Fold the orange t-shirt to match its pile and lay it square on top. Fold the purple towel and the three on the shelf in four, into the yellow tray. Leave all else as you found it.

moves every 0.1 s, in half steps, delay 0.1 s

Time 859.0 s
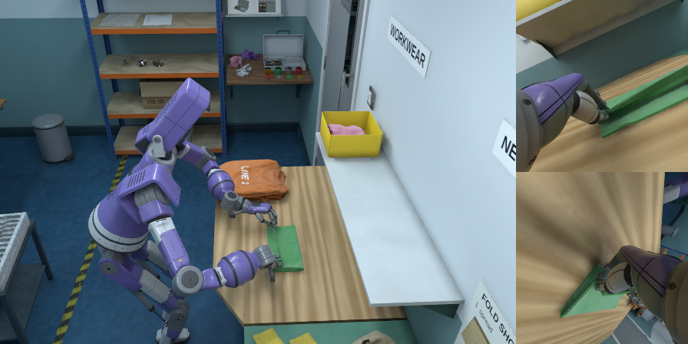C534 R523833579570550552429558540000t516543625i522552626m504547625r487547622e443787513 L519832637555580478417556496000t515460625i522448626m504451626r488454622e436791712

R496496498t500504496i499501498m500510499r500513500e499492492 L498496502t502495496i499495500m500492498r499487500
R496494498t499485499i500514499m500517500r500520500 L496496500t499513500i498485500m500486500r500484500
R496494500t499481500i501516499m500521501r500516500 L498494500t498516500i496484500m499483500r500483500
R496494500t500481500i500514499m501517500 L498494500t499517501i497486499m500487500r501490500
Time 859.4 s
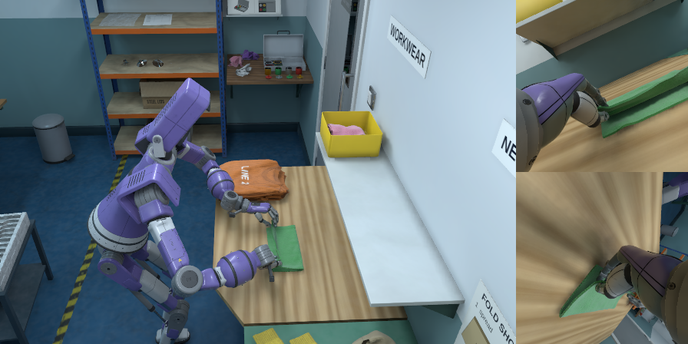C534 R523832579570550551429558540009t515537624i521561625m503559625r487563622e443786512 L519831637555580478417556496009t516464624i523440626m504440626r487439622e436791712

R496494500t500492500i500505500m501506500 L498494500t500507500i498494499m500494499r500495500
R496494498t500499500r500501500 L496496500t500501500i499499500
R496496498i500498501 L496496500
Rm500499500
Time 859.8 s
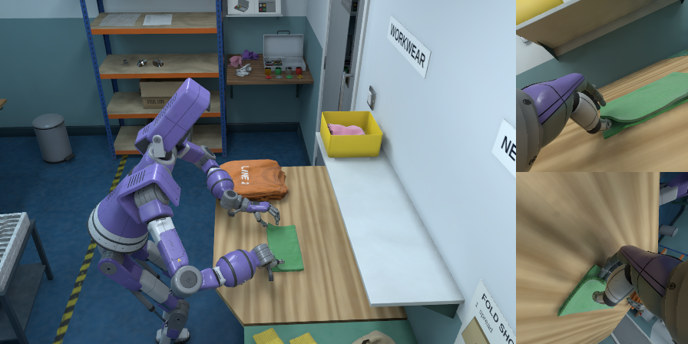C534 R522831579570550551429558540030t515524624i521569625m504569625r487568622e443786511 L518830638556580479417556496029t515475624i521431625m504431625r487432622e436791713

R498498500i500499500
L500500500
hold
hold
R496500500 L496498502
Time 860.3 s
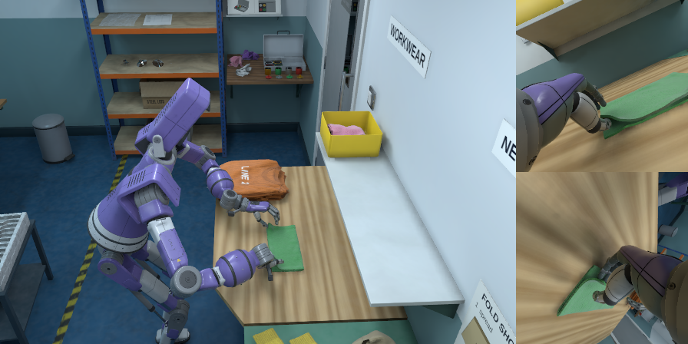C534 R521830578570550552429558540028t515525624i521568625m504569625r487569622e442785511 L518830638555580478417556496028t515475624i521432625m504431625r487432622e436791713

R488500497 L490498505
R482498493 L485496509
R481498491 L483494511
R483496487 L483492513
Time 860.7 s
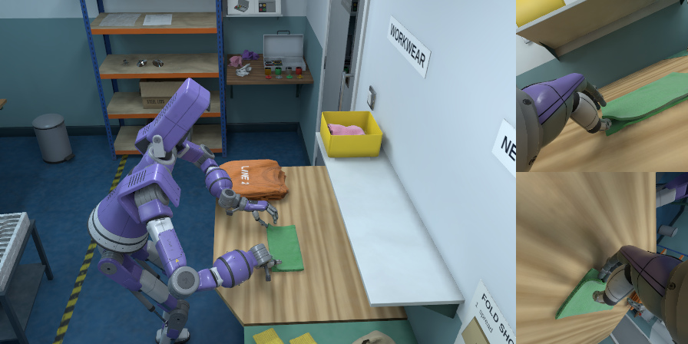C534 R519830578570550552429558540028t515525624i521568625m504569625r487569622e441785510 L516829639555580478417556496028t515475624i521432626m504431625r487432622e435790714

R483494485 L483492515
R485492483 L483490517
R487490483 L485488517
R489490479 L487488517
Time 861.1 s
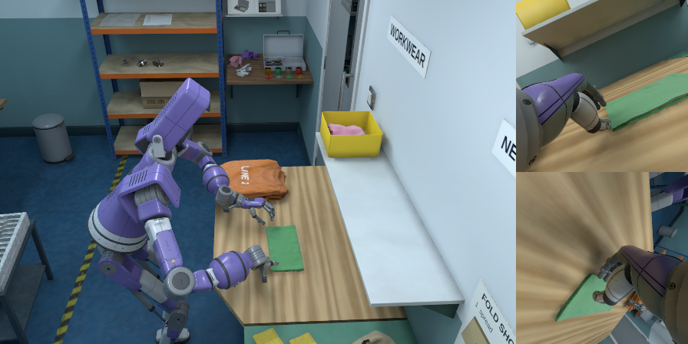C534 R516829574570550552429558540028t515525624i521568625m504569625r487569622e437783506 L512827642556580478417556496028t515475624i521432625m504431625r487432622e432788717

R491490479 L489488515
R495490482 L493490514e497484514
R497492486 L495490512
hold
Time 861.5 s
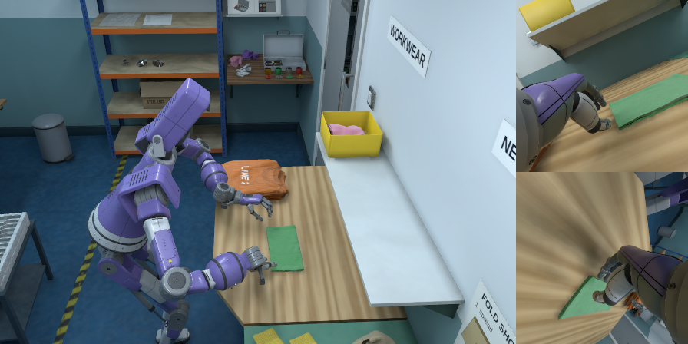C534 R514827571570550551429558540028t515525624i521568625m504569625r487569622e435780503 L510825645555580478417556496028t515475624i521432625m504431625r487432622e430785721

R498500498
hold
hold
R500494504500504502500t500497500i500503500m500502500r500503500 L500494504t500503500i500497500m500497500r500497500
R497488510500508506500 L500488506502500500500t500507500i500492500m500493500r500492500
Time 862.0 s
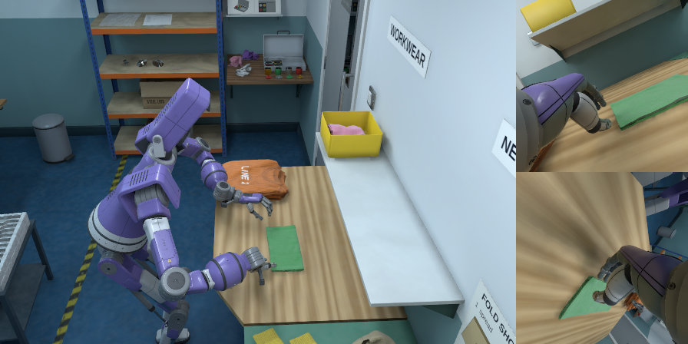C534 R514826570570550552429558540028t515525624i521568625m504569625r487569622e434779503 L510824646555580478417556496028t515475624i521432625m504431625r487432622e430784722

R495484514499512510500 L501482508504500502500t500507500i500493500
R495482516499514512500m500501500 L501480508504500502500
R497480518499516514500 L501476510504500502500
R495478520501518516500 L501474512504500502500
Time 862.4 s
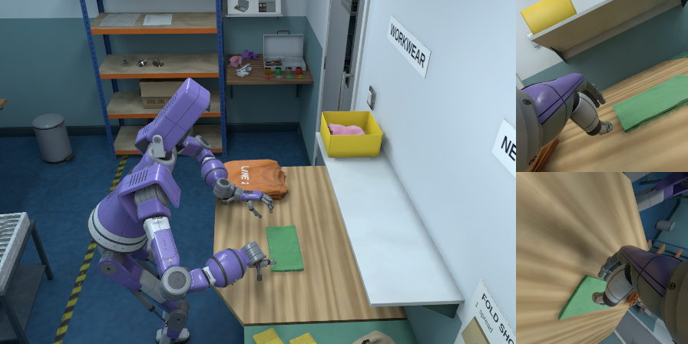C534 R513824572570554546429554545034t515522624i521571625m504571625r487571622e436779503 L510821647555581480417555497042t515481624i521424626m504425625r487424622e430782723

R495478522499520516500 L503472514506500502500
R495476524499520516500 L503472516506500500500
R494478528499522518500 L503470516506500502500
R494480532499524520500 L505472518506500502500
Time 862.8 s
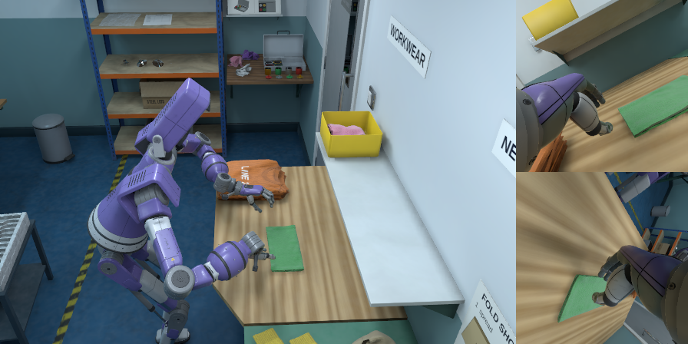C534 R512820576570561537430547553034t515522624i521571625m504571625r487571622e439779504 L511816650554583483416554499043t515482624i521424626m504425625r487424622e430778725

R494482534499526522500 L505470520506502502500
R494486536499526522500 L504474524506502502500
R494492536499526522500 L504474526504500502500
R493496540500528524500 L506474526504500504500e497466516
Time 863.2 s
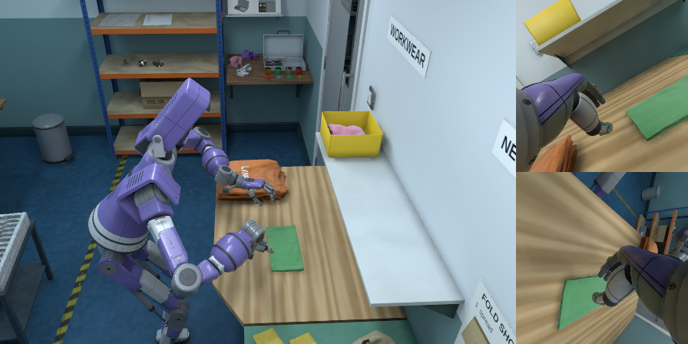C534 R510816582565573523435537567034t515522624i521571625m504571625r487571622e444781509 L511810655552584486415553502043t515482624i521424626m504425625r487424622e430773728

R495496542500528524500 L508474529504500504500e497464516
R495498542498528524500 L508476531504500502500
R495498544498528524500 L508476531504500502500
R493498546498530524500 L510476533504500504500
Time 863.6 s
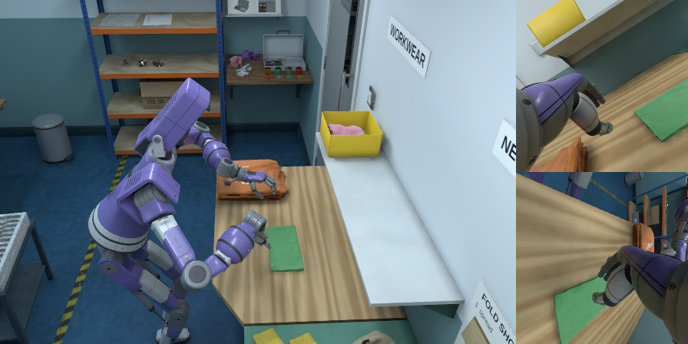C534 R509816589556582512443528577034t515522624i521571625m504571625r487571622e451784516 L513805660550586488414551503043t515482624i521424626m504425625r487424622e428766732

R495500546498530524500 L512476535504500504500
R495500546498528524500 L512478535504500502500
R495502548498528524500 L512480535504500502500
R497500548499526522500 L512482535504500502500
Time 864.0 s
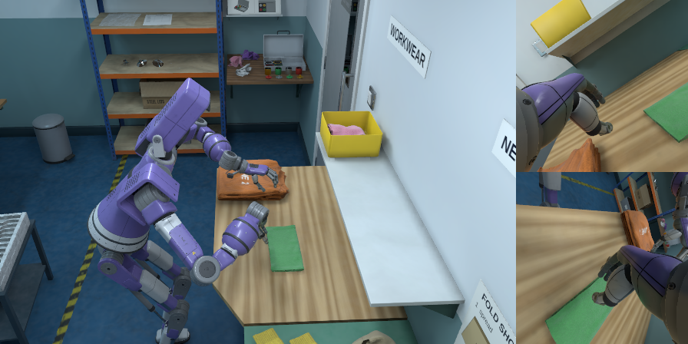C534 R508816598542591500456520588034t515522624i521571625m504571625r487571622e458786525 L515800667548587491413549505043t515482624i521424626m504425625r487424622e426761734

R497502546499526520500 L512484535502500502500
R497502544499524520500 L512486535504500504500
R495502542499522520500 L512486533
R497502540501522518500 L512488533502500502500
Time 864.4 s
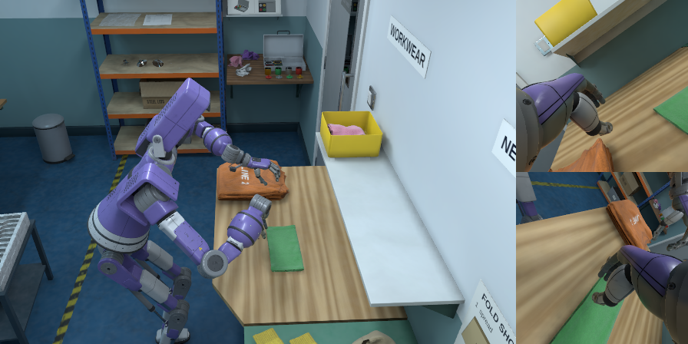C534 R506816609524597492473515595034t515522624i521571625m504571625r487571622e463788535 L517796675546588493412547506043t515482624i521424626m504425625r487424622e423756736

R498504538499520516500 L512490531502500502500
R498504536499518514500 L510492529504500502500
R498504532499518514500 L510494527
R498504528499516512500 L509494523
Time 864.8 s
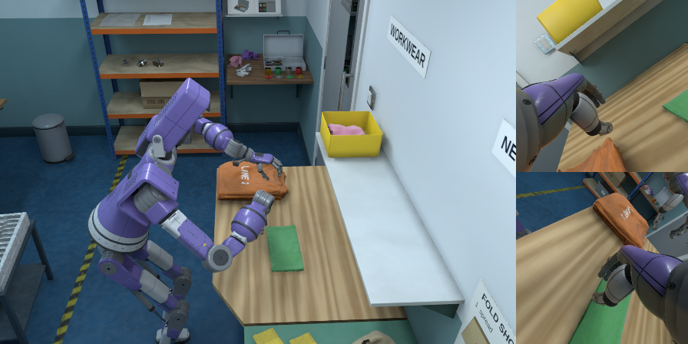C534 R505817617511599489485513598034t515522624i521571625m504571625r487571622e466789543 L520794681545589495411545507043t515482624i521424626m504425625r487424622e421753737

R498504526499512510500 L507496518502500502500
R499502520499510508500 L507496516
R499502512 L505498512
R500500504
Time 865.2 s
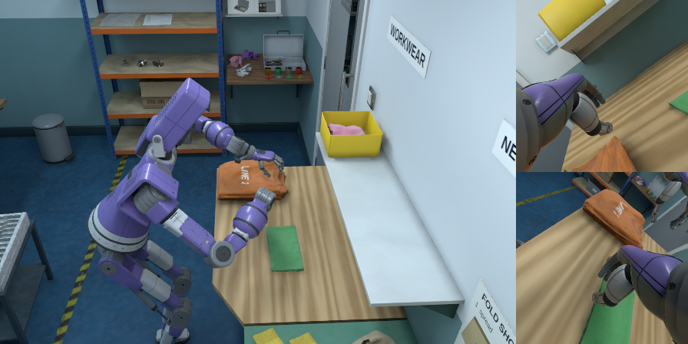C534 R504818622502599487494513599034t515522624i521571625m504571625r487571622e467790548 L521793686544590496410544508043t515482624i521424626m504425625r487424622e421752738

hold
hold
hold
B509500499
B524500499
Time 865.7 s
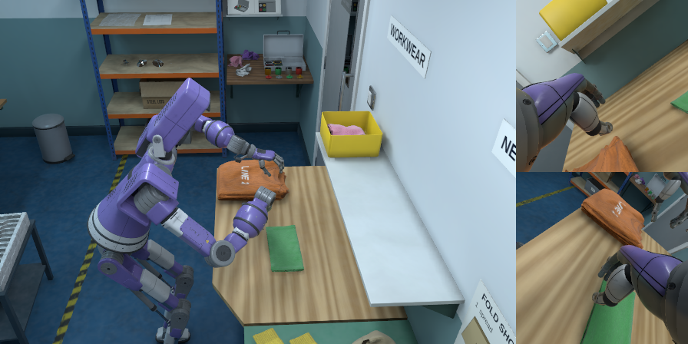C534 R504818623501599487495513599034t515522624i521571625m504571625r487571622e467790548 L522793686544590496410544508043t515482624i521424626m504425625r487424622e420752738

B540499498
B550499497
B552499497
B545499497
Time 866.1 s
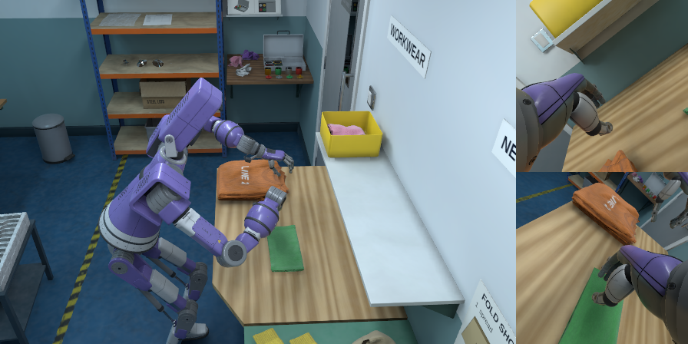C534 R515818623502599487495513599034t515522624i521571625m504571625r487571622e481790548 L533793686544590496411544508043t515482624i521424626m504425625r487424622e435752738

B531499498
B514500499
R494498500
R492496502500502500500
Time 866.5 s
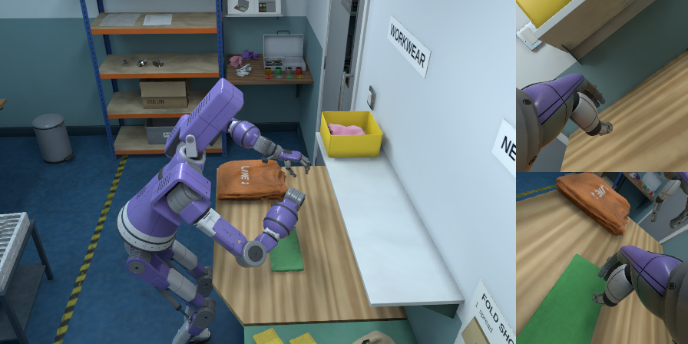C534 R533818622501599488496513599034t515522624i521571625m504571625r487571622e495790548 L552794686543590495410543509043t515482624i521424626m504425625r487424622e450752739

L496498500
hold
hold
hold
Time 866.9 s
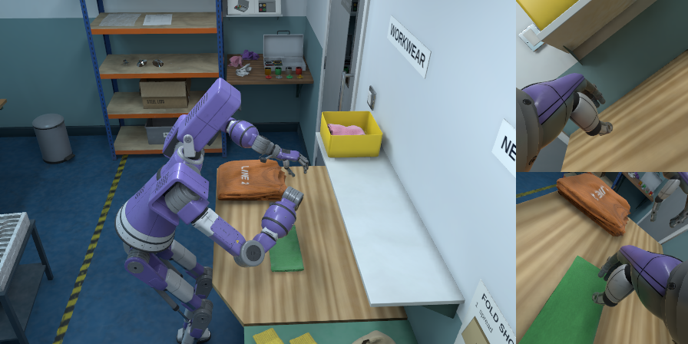C534 R532818623500599487497513599034t515522624i521571625m504571625r487571622e494790549 L550793686544590495411544509043t515482624i521424626m504425625r487424622e449752739

hold
R500502508
R497506516
R495510524500498500500
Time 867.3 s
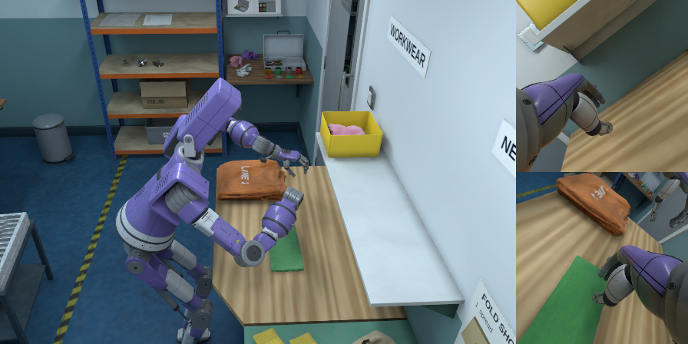C534 R532818623500599487497513599034t515522624i521571625m504571625r487571622e494790549 L550793686544590495411544509043t515482624i521424626m504425625r487424622e449752739

R495512526
R494514530
R496518532500498500500
R494524530
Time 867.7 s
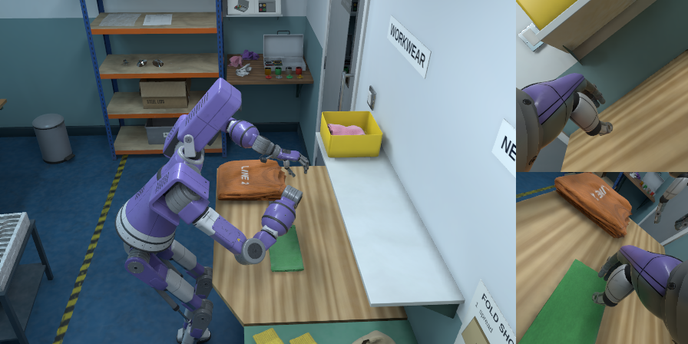C534 R531820628501599487496513599034t515522624i521571625m504571625r487571622e495791553 L550793686544590496411544509043t515482624i521424626m504425625r487424622e449752739

R494526530
R497526526502498500500
R499528524
R499530520
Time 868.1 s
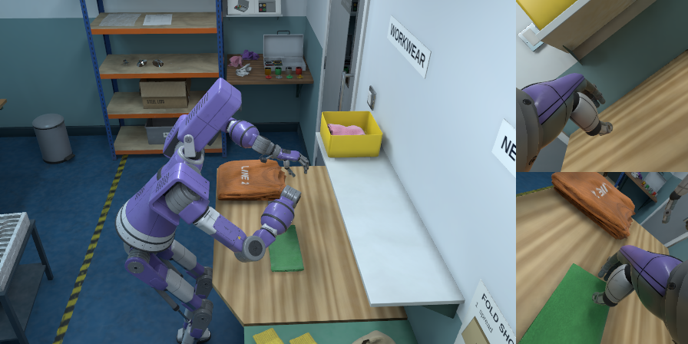C534 R530826635500599488494512599034t515522624i521571625m504571625r487571622e494792558 L550793686544590496411544509043t515482624i521424626m504425625r487424622e449752739

R499532520
R499530514
R500528508
R498524504
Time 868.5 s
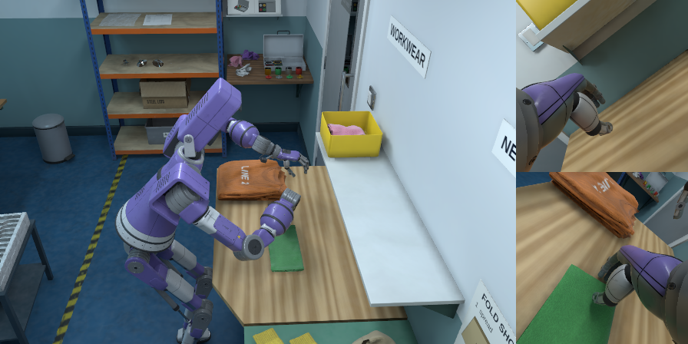C534 R530832638500599488494512599034t515522624i521571625m504571625r487571622e493794561 L550793686544590496411544509043t515482624i521424626m504425625r487424622e449752739

R498520502
R500510500
hold
hold
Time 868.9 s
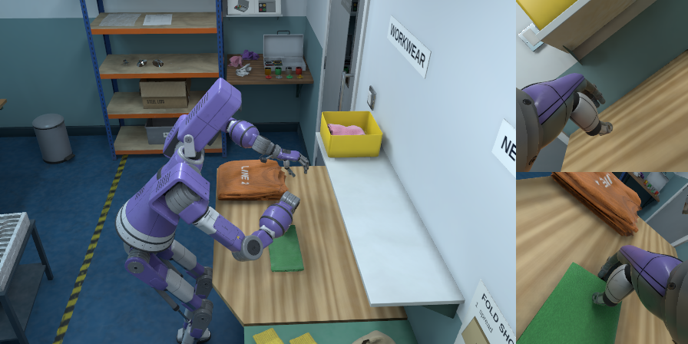C534 R529836639500599488494512599034t515522624i521571625m504571625r487571622e492795561 L550793686544590495411544509043t515482624i521424626m504425625r487424622e449752739

Rt500504500i500495500m500495500r500494500
hold
R500502500t500504500i500495500m500495500r500494500
Rt500504500i500495500m500495500r500494500
Rt500504500i500495500m500495500r500494500
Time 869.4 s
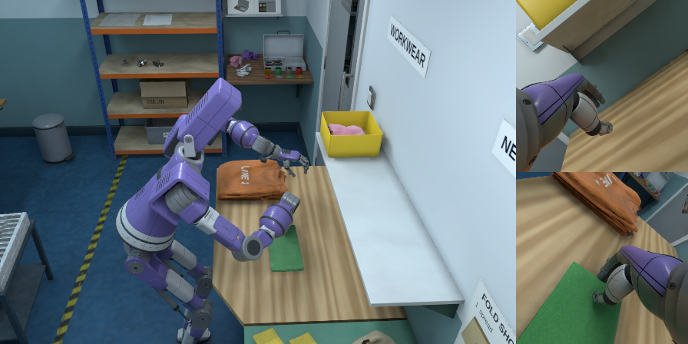C534 R529836639500599488494512599027t515525624i521566625m504566625r487566622e492795561 L550793686544590495411544509043t515482624i521424626m504425625r487424622e449752739

Rt500504500i500495500m500495500r500494500
Rt500505500i500495500m500495500r500494500
Rt500506500i500494500m500495500r500494500
Rt500506500i500494500m500495500r500494499
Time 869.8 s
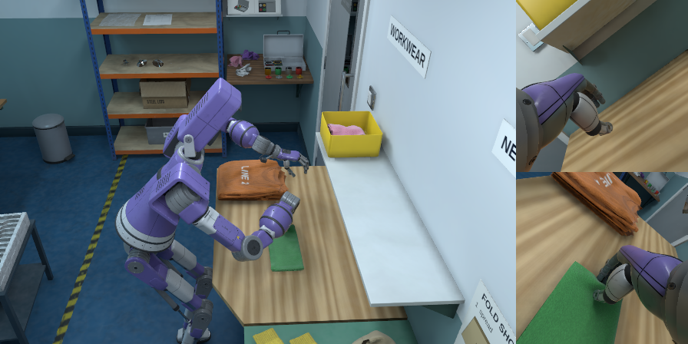C534 R529836639500599488494512599019t515527625i521561626m504561625r487558622e492795561 L550793686544590495411544509043t515482624i521424626m504425625r487424622e449752739

Rt500507500i500494500m500495500r500494499
Rt500507500i500493500m500495500r500494500
Rt500508499i500493499m500494499r500495500
Rt500504499i500492498m500494499r500496500
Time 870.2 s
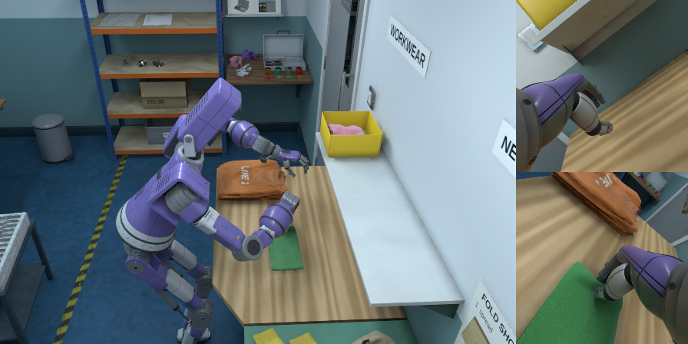C534 R529836639500599488494512599009t515531625i521555626m504555626r487551622e492795561 L550793686544590495411544509043t515482624i521424626m504425625r487424622e449752739

Rm500494499
Rm500494499
Rt501515496i499494497m500497498
Rt503531489i498485494m501494496
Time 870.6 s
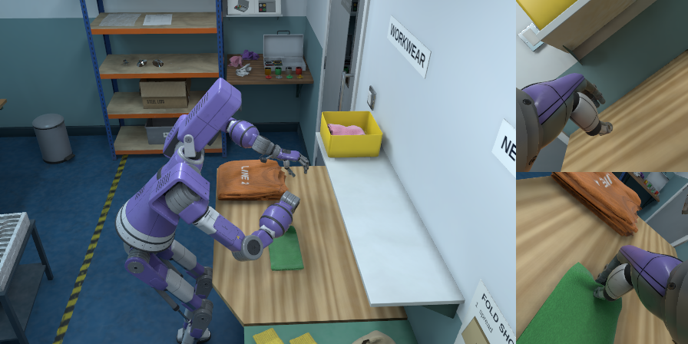C534 R529836639501599488494512599005t515530626i521550626m504550626r487547622e492795562 L550793686544590495411544509043t515482624i521424626m504425625r487424622e449752739

Rt505544479i497478489m501490494
Rt506546476i497475487m501488493
hold
hold
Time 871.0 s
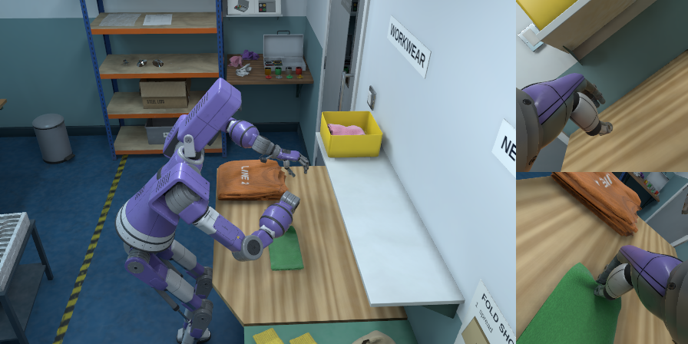C534 R529835639501599488494512599000t515533625i521549625m503549625r487547622e492795561 L550793686544590495411544509043t515482624i521424626m504425625r487424622e449752739

R500506500t506546475i497475486m502489494
hold
hold
Rm499488493
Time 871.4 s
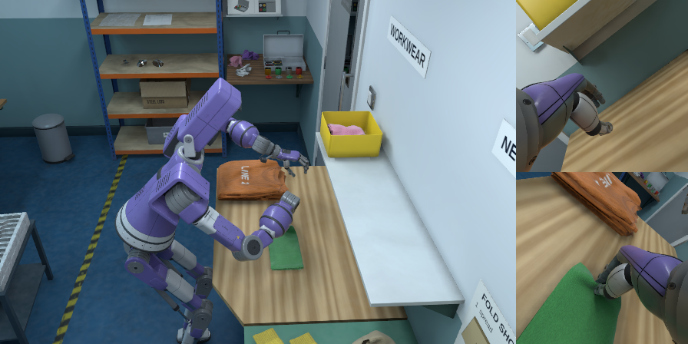C534 R529835639501599488494512599000t516534625i521549625m507549625r487547622e492795562 L550793686544590495411544509043t515482624i521424626m504425625r487424622e449752739

R500508498
hold
hold
Ri497474486
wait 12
R500502498
R500496498502500500500
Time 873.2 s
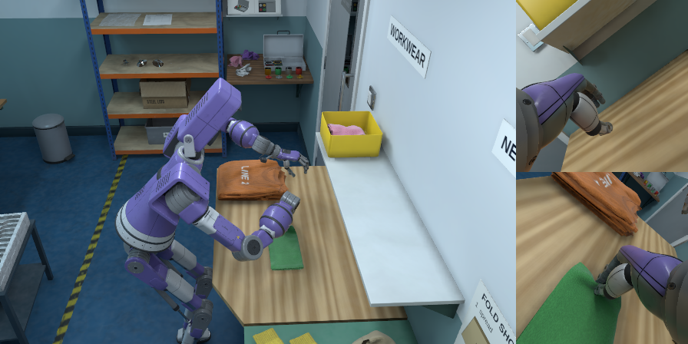C534 R530836639501599488494512599000t515534625i521549625m505549625r487547622e492795562 L550793686544590495411544509043t515482624i521424626m504425625r487424622e449752739

R500488496
R500480496504500500500
R500474496506500500500
R500474498506500500500
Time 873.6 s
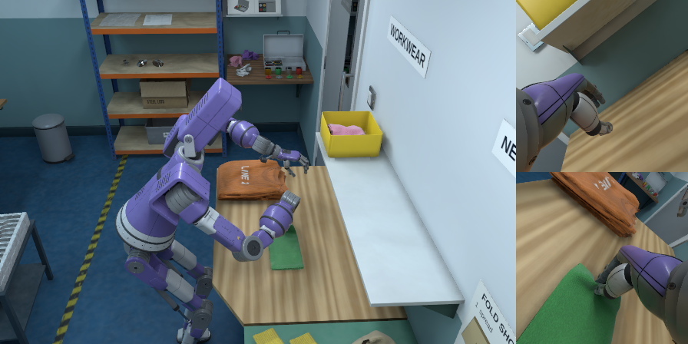C534 R529833638501599490494510599000t515534625i521549625m505549625r487547622e492795560 L550793686544590495411544509043t515482624i521424626m504425625r487424622e449752739

R500474498504500500500
R500476496504500500500
R500480496504500500500
R500484498
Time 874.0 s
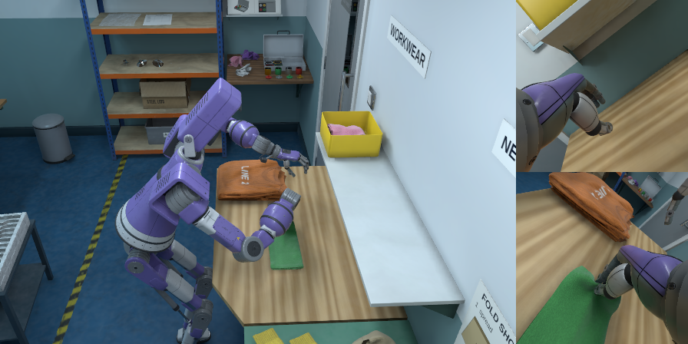C534 R530828638501600493494507600000t515535625i521549625m505549625r487547622e493794559 L550793686544590495411544509043t515482624i521424626m504425625r487424622e449752739

hold
hold
hold
R500500500502500500500
hold
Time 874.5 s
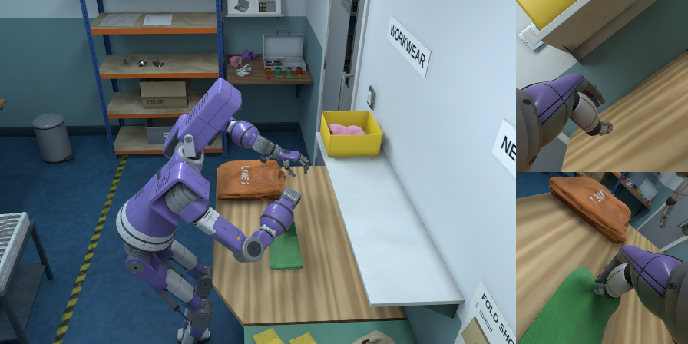C534 R530826638500600494494506600000t515535625i521549625m505549625r487547622e493794558 L550793686544590495411544509043t515482624i521424626m504425625r487424622e449752739

R500500500
hold
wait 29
R500496496502500500500
R500492492506500500500
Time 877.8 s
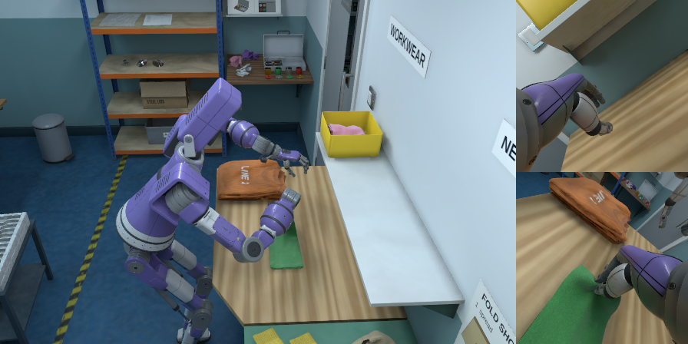C534 R530826638500600495494505600000t515535625i521549625m505549625r487547622e493794558 L550793686544590495411544509043t515482624i521424626m504425625r487424622e449752739

R501490488508500500500
R501492486508500500500
R501490486510500501500
R501488484512500501500
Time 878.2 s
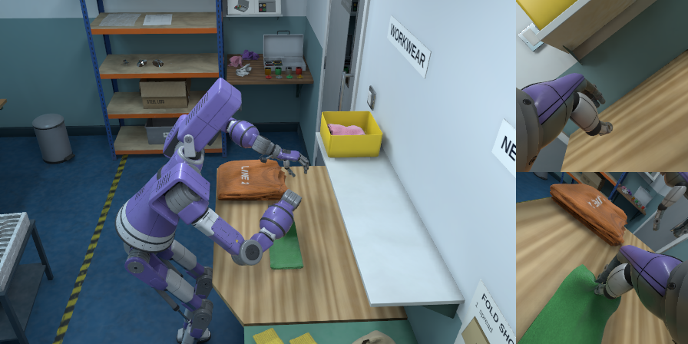C534 R530824636500600500494500600000t515535625i521549625m505549625r487547622e492794555 L550793686544590495411544509043t515482624i521424626m504425625r487424622e449752739

R501488482512500503500
R501486480514500501500
R501486480514500501500
R501486478516500501500
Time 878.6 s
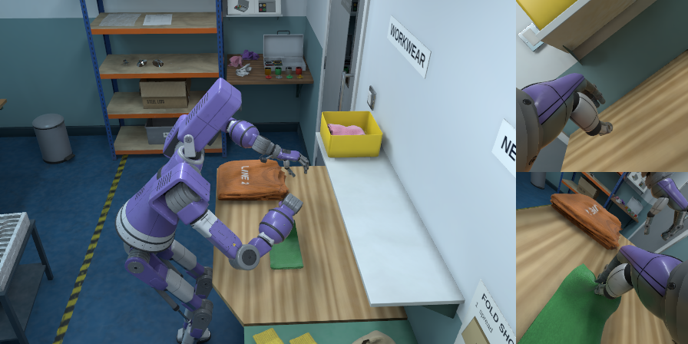C534 R530821632500599510494490599000t515535625i521549625m505549625r487547622e489796551 L550793686544590495411544509043t515482624i521424626m504425625r487424622e449752739

R501486476516500503500
R501484474516498503500
R501484474518500501500
R501484472518500501500
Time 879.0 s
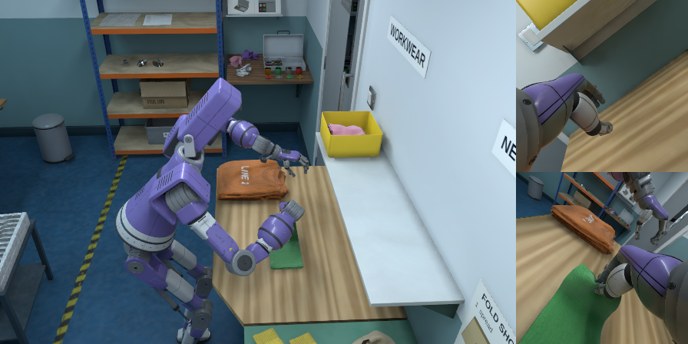C534 R530818627498598521493479597000t515535625i521550625m505550625r487547622e486797545 L550793686544590495411544509043t515482624i521424626m504425625r487424622e449752739

R502484470518500501500
R501482472518500501500
R502484468520500503500
R504484468520500503500
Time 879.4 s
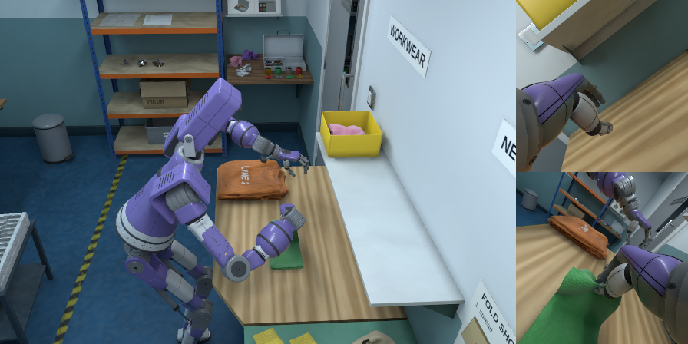C534 R530814622498594534494466594000t515535625i521550625m504550625r487547622e482798540 L550793686544590495411544509043t515482624i521424626m504425625r487424622e449752739

R504488466520500501500
R504492466520500501500
R502498466520500501500
R502500464520500503500
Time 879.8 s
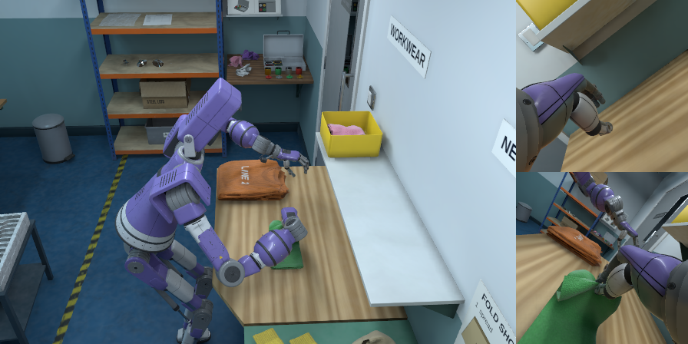C534 R531811616497589546494454589000t515536625i521550625m504550625r487547622e477799536 L550793686544590495411544509043t515482624i521424626m504425625r487424622e449752739

R502504464520500503500
R504506462522500501500
R504506462520500501500
R502506460520500501500
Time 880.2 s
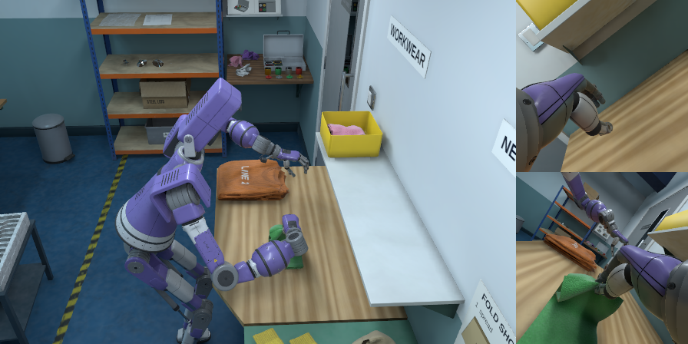C534 R531811608497579561495439579000t515536625i521550626m504550625r487547622e472801533 L550793686544590495411544509043t515482624i521424626m504425625r487424622e449752739

R502508462518500501500
R502510464518498503500
R504512464516498503500
R504516464516500501500
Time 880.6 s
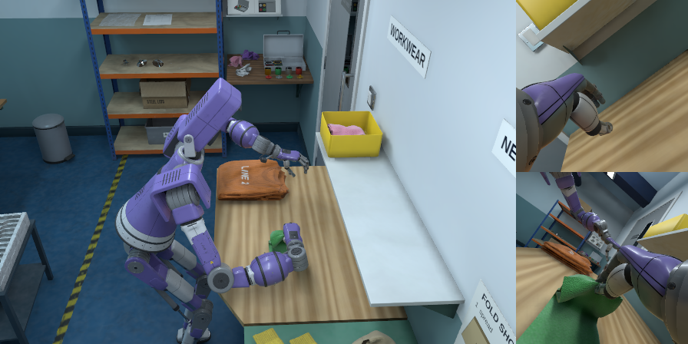C534 R532813600495571571495429570000t515536625i521550626m504550625r487547622e469803533 L550793686544590495411544509043t515482624i521424626m504425625r487424622e449752739

R502522462514500501500t506543476
R502530464514500501500
R502532466512500501500
R502534470510500503500
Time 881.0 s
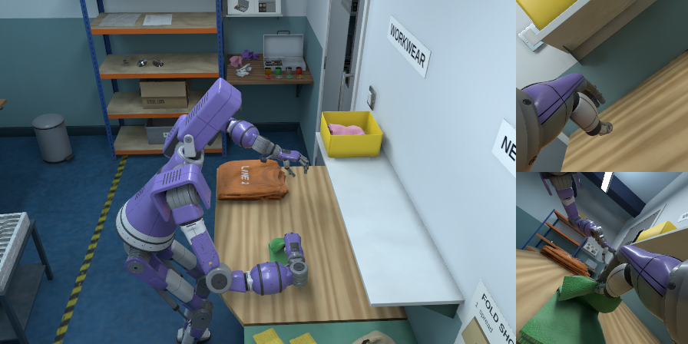C534 R532818593495563578496422562000t515536625i521550626m504550626r487547622e468804533 L550793686544590495411544509043t515482624i521424626m504425625r487424622e449752739

R503530476506500502500
R503528480
R501526484
R501524486
